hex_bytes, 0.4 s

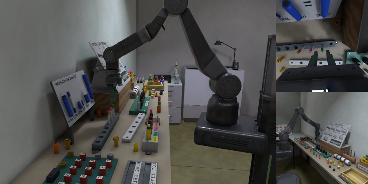R -126 305 1137, 0 100 0, 12 0 99, 28. Base. Camera 437, 0 23 97, 100 0 0

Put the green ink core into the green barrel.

7FF808925800800800BE0800800800
